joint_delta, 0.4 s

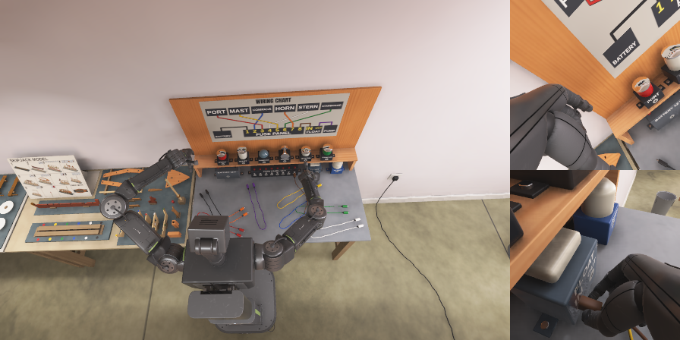R joints 60 48 -79 56 43 -50 132, 647 -475 36, 54 21 -81, -1 -97 -26, 4, tips 11 30 103, 13 54 106, 5 38 53, -9 36 47, -18 35 43. L joints 141 42 -120 105 95 -68 59, 532 169 431, 0 0 -100, -100 0 0, 60, tips 13 11 103, 13 -88 104, 5 -37 63, -8 -34 55, -18 -32 50. Torso joints 755. Base. Camera -169 -207 1538, 50 5 -87, -1 -100 -6

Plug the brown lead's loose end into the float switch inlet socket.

R506626476688484482533506t500495500i500504499m500500501r500500500l500500500 L503501501502501498501499t500500500i500499500m500500500r500500500l500500500 T499 B500500500
